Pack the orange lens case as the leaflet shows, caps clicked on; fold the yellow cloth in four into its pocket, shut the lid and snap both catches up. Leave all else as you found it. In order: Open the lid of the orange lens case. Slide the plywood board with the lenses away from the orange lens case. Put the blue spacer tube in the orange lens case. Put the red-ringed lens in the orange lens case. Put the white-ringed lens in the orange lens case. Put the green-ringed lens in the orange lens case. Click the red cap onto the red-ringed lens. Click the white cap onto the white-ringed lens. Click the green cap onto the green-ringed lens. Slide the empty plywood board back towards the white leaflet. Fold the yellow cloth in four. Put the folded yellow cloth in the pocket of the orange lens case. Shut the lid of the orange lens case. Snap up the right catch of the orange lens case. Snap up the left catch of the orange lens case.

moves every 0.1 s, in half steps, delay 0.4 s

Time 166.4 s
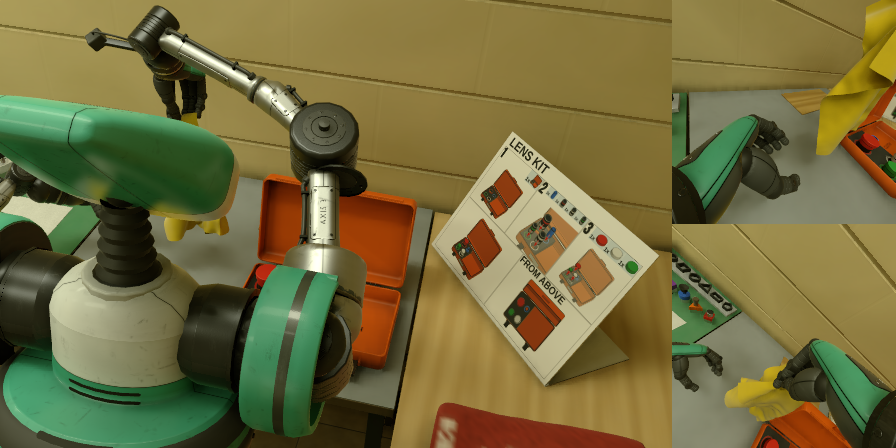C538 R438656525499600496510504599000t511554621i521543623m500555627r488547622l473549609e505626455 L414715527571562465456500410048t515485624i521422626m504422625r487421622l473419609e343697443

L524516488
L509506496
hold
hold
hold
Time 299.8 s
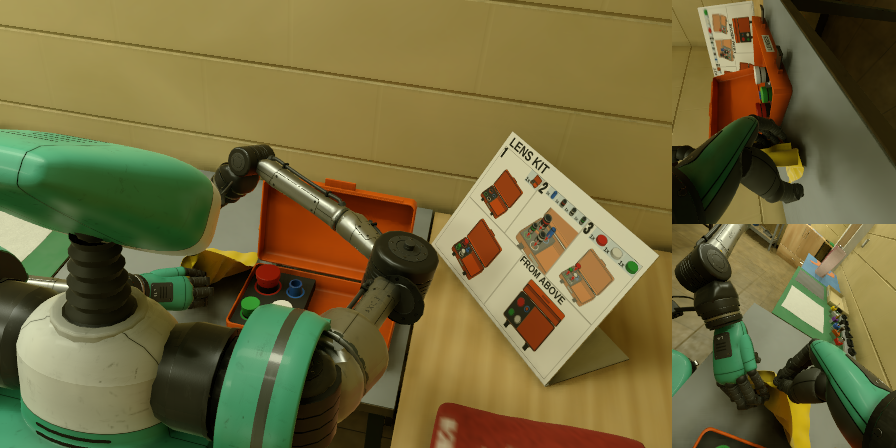C538 R449704494497600492405500530000t513546623i521547624m505553627r487547622l472549609e534665435 L441730489495564576400500493072t515497624i521410625m504410625r487409622l473408608e338678442

L489500505500506500500t500499500i500501500m500501500r500501500l500501500
L480500509500514500500t500495500i500505500m500505500r500505500l500505501
L474500511500518500500l500505501
L475500509498518499500t500495500i500505500m500505500r500505500l499502500
L478498504496518499500t500495500i500505500m500505500r500505500l499499499
L481496499494516500500r500505500l499497498
L484494494496512501500t500496500m500501500r500506500l499500498
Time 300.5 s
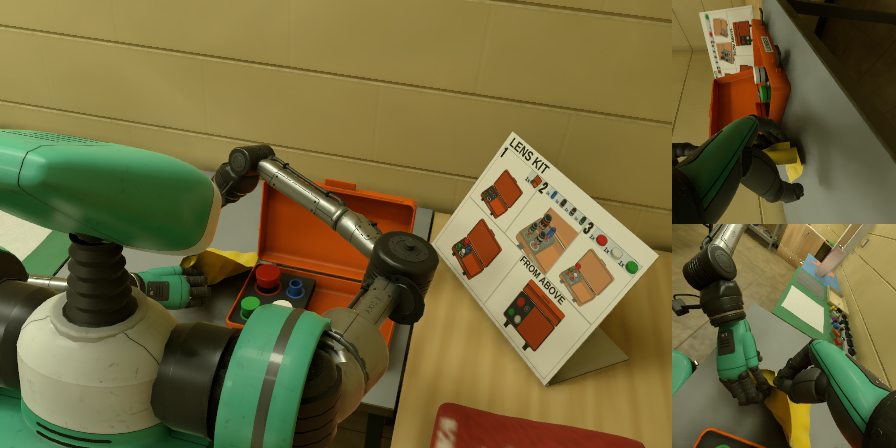C538 R449704494497600492405500530000t513546623i521547624m505553627r487547622l472549609e534665435 L439730490498564577400500498069t515495624i521411625m504411625r487411622l473412609e335675440

L485494491498508501500t501485499i500507500m500504500r500506500l499503498
L489492488t500498500i500502500m500501500r500502500l499497498
L490492486t500489499i500507500m500505500r500504500l500501499
L490494486t499506500i500497500m500499500r500497500l500498500
L491494488m500499500
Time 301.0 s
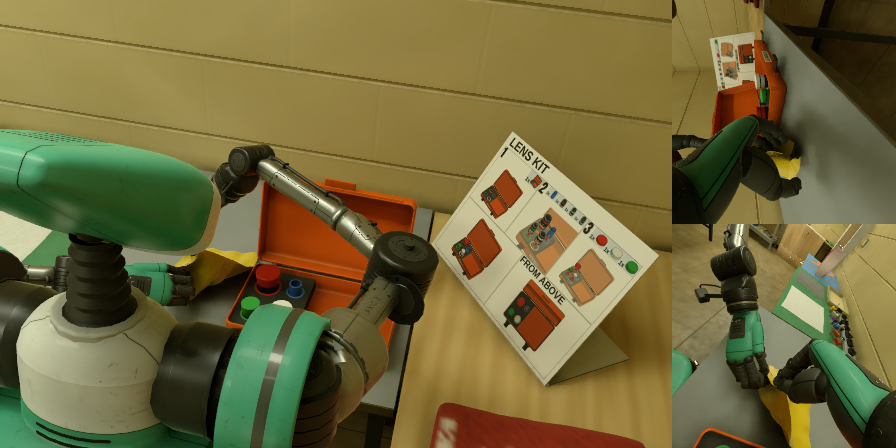C538 R449704494497600492405500530000t513546623i521547624m505553627r487547622l472549609e534665435 L434730491509567574401500513055t515488624i521418625m504418625r487419622l473417611e330669435

L494496493
L499498496
hold
hold
hold
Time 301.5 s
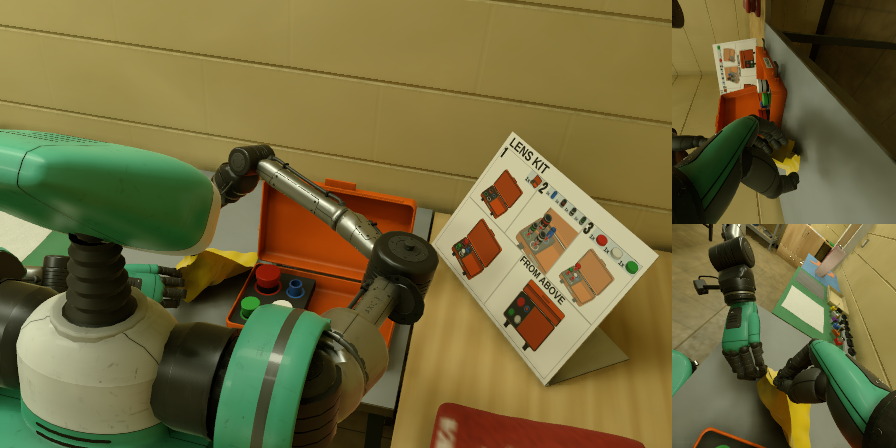C538 R449704494497600492405500530000t513546623i521547624m505553627r487547622l472549609e534665435 L431728487511567574401500515048t515483624i521421625m504420625r487420622l472417609e327666431

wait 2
L507500496504514499500t500503500i500498500m500498500r500497500l500498500
L517502494506526498500
L520502499506526498500t500508500i500492500m500492500r500492500l501496500
L520504507506520498500t501502500i500498500m500498500r500498500l500498500
L520504513505516497500t501506500i500494500m500494500r500495500l500494499
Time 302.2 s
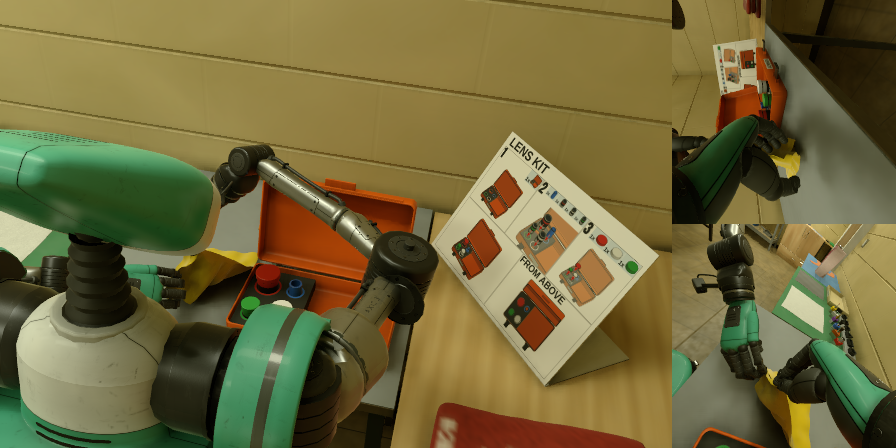C538 R449704494497600492405500530000t513546623i521547624m505553627r487547622l472549609e534665435 L431728487511567574401500515052t515486624i521419625m504419625r487419622l472417609e327666431

L516504514503512497500t500510500i500491500m500491500r500491500l500491497
L509502510502508499500t500511500i500490500m500490500r500490500l500491497
Lm500493500
hold
Li500499500
